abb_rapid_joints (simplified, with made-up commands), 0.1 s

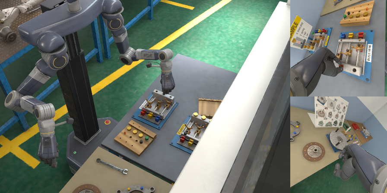R joints 107 53 -78 111 34 -83 39, 356 -521 221, 0 0 -100, 67 -75 0, 10, tips 18 29 106, 18 65 108, 6 43 74, -10 40 66, -21 39 59. L joints 57 17 -49 99 32 -93 -42, 422 236 95, -18 13 -98, -72 65 22, 1, tips 15 -35 125, 16 -58 126, 7 -44 67, -10 -41 60, -21 -40 54. Torso joints 620. Base. Camera 1122 -849 1358, -43 55 -71, 80 60 -2
T_ROB_R: MoveAbsJ [106.9,53.2,-77.8,110.9,33.8,-82.9,38.7], v10, fine, tool0;
T_ROB_R: g_MoveTo 10.2;
T_ROB_R: Set_thumb [17.6,29.0,106.3];
T_ROB_R: Set_index [17.7,65.1,108.2];
T_ROB_R: Set_middle [6.3,43.2,73.8];
T_ROB_R: Set_ring [-9.6,40.3,65.5];
T_ROB_R: Set_little [-21.3,39.2,59.2];
T_ROB_L: MoveAbsJ [56.7,17.2,-49.3,99.2,32.1,-93.0,-41.6], v10, fine, tool0;
T_ROB_L: g_MoveTo 0.6;
T_ROB_L: Set_thumb [15.1,-35.4,124.8];
T_ROB_L: Set_index [16.1,-57.6,126.2];
T_ROB_L: Set_middle [6.7,-44.3,67.2];
T_ROB_L: Set_ring [-10.2,-41.4,59.7];
T_ROB_L: Set_little [-21.3,-40.1,54.4];
Set_torso [620.3];
Set_base [0.0,0.0,0.0];

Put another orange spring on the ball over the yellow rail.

T_ROB_R: g_MoveTo 10.4;
T_ROB_R: Set_thumb [17.6,29.1,106.3];
T_ROB_R: Set_index [17.8,65.0,108.1];
T_ROB_R: Set_middle [6.2,43.4,73.4];
T_ROB_R: Set_ring [-9.6,40.4,65.5];
T_ROB_R: Set_little [-20.6,38.8,59.3];
T_ROB_L: MoveAbsJ [57.2,16.6,-49.1,99.1,32.5,-92.2,-42.5], v30, fine, tool0;
T_ROB_L: g_MoveTo 0.0;
T_ROB_L: Set_thumb [15.9,-41.1,123.1];
T_ROB_L: Set_index [16.9,-51.7,124.1];
T_ROB_L: Set_middle [6.7,-44.3,66.8];
T_ROB_L: Set_ring [-10.4,-41.8,59.2];
T_ROB_L: Set_little [-21.2,-40.5,54.1];
Set_base [0.2,0.0,0.0];
